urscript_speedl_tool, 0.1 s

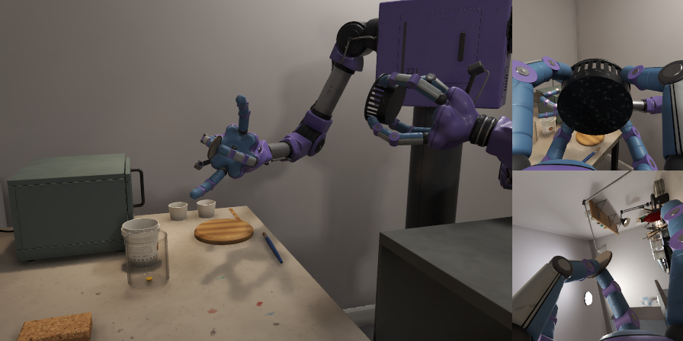R -85 152 939, -24 -23 -94, 86 40 -32, 0, tips 0 -9 177, 115 0 177, 0 8 178, -115 0 177. L 287 55 943, -78 -26 56, 56 -69 46, 95, tips 0 56 179, 61 0 179, 0 -58 179, -55 0 179. Camera 440, 0 21 98, 100 1 0

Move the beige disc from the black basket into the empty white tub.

speedl(in_tool([0.131, -0.108, 0.046, 0.61, 0.57, 0.33]), a=5) # right
rq_move(255) # right
set_thumb([0.000, 0.000, 0.000]) # right
set_index([0.000, 0.000, 0.000]) # right
set_middle([0.000, 0.000, 0.000]) # right
set_ring([0.000, 0.000, 0.000]) # right
speedl(in_tool([0.000, 0.000, 0.000, 0.00, 0.00, 0.00]), a=5) # left
rq_move(150) # left
set_thumb([0.000, 0.000, 0.000]) # left
set_index([0.000, 0.000, 0.000]) # left
set_middle([0.000, 0.000, 0.000]) # left
set_ring([0.000, 0.000, 0.000]) # left
